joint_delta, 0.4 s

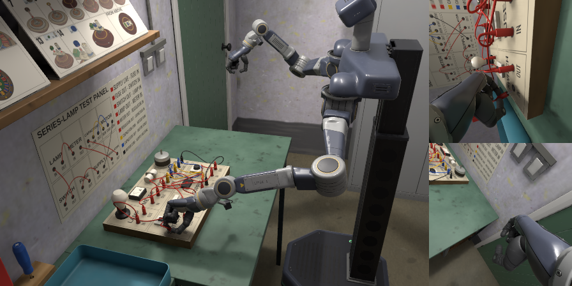R joints 47 78 -44 85 69 -96 -1, 554 -264 270, 1 0 -100, 90 43 1, 10, tips 17 29 106, 17 65 108, 6 44 74, -10 40 66, -22 39 59. L joints 83 74 -99 71 46 -19 -29, 555 626 60, 33 72 -61, -91 42 0, 0, tips 16 -37 105, 18 -57 108, 6 -45 63, -10 -43 56, -22 -42 51. Torso joints 572. Base. Camera 122 1402 874, 28 -82 -50, -95 -30 -5

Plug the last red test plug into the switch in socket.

R500500500500500500500499t500500500i500500500m500500500r500500500l500500500 L504496509518484481511501t503487493i503514491m500501500r500500500l501501501 B500500500
